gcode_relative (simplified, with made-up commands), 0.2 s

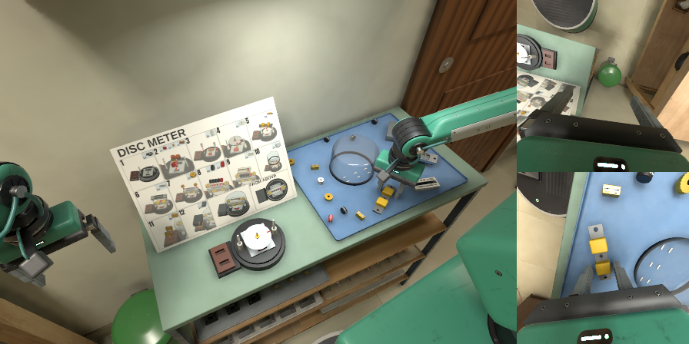R 419 -294 26, 0 0 -100, 90 43 0, 40. L 478 442 272, -1 -1 -100, 0 100 -1, 110. Base. Camera 109 242 763, 59 -26 -76, -48 -87 -7

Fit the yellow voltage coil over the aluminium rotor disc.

T1 G91 G1 X0.0 Y0.0 Z0.0 A0.0 B0.0 C0.0 S0.0
